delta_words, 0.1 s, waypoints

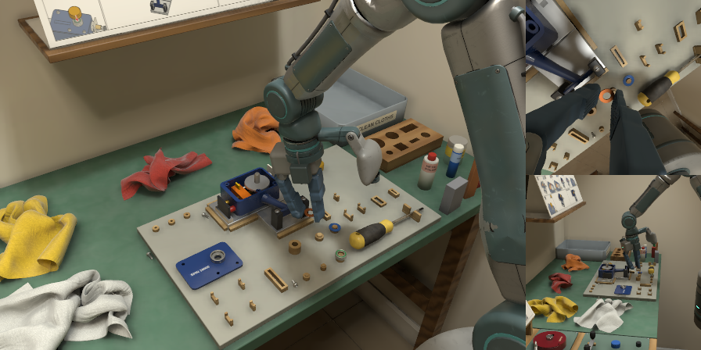R 104 622 701, 21 98 -7, 92 -22 -31, 22. Base. Camera 695, 0 60 80, 100 0 0

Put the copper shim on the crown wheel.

R left 18 up 14 away 19 ccw 6 close 1 B499500500
